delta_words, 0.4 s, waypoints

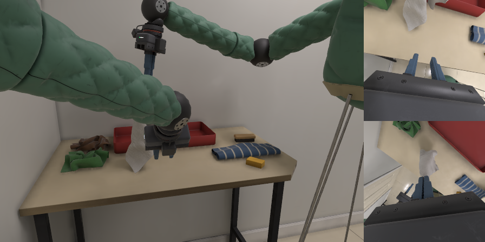R -112 84 861, -12 99 -12, 46 16 87, 2. L -52 292 670, -14 77 63, 98 0 21, 32. Base. Camera 417, 0 28 96, 100 0 0

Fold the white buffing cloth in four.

R left 5 up 31 near 12 tipnear 2 cw 13 close 2 L right 0 B500500500
